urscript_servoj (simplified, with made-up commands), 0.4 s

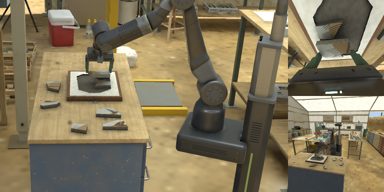R joints -20 30 87 -27 62 96, 574 32 982, 19 -36 -91, 89 45 0, 94. Torso joints 392. Base. Camera -173 1927 1770, 24 -88 -41, -95 -29 6
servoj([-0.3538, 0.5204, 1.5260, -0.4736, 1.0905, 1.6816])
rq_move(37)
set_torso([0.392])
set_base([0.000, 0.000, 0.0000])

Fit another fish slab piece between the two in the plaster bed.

servoj([-0.3238, 0.5436, 1.5220, -0.4725, 1.1000, 1.7453])
rq_move(64)
set_base([0.000, 0.000, 0.0001])
